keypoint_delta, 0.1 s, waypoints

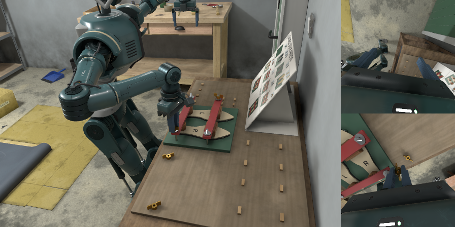R -36 602 873, 0 100 -1, -54 -1 -84, 17. L 48 442 1615, 0 100 1, 96 1 -27, 110. Base. Camera 730, -4 53 85, 100 8 0

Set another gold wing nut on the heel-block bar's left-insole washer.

R518501564498499492502499510 L500501501501499498501500498 B500500500
